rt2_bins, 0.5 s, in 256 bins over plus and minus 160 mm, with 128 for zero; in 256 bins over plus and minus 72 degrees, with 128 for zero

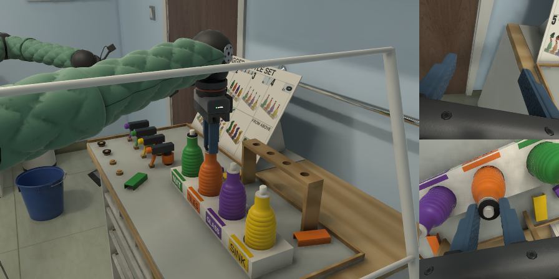R 849 -193 164, 0 0 -100, -18 98 0, 25. L 650 503 151, 91 11 -41, 12 -99 0, 78. Base. Camera 751 -969 498, 11 92 -38, 99 -12 0

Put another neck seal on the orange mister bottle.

0 128 128 127 128 128 128 157 128 128 128 128 128 128 74 128 128 128
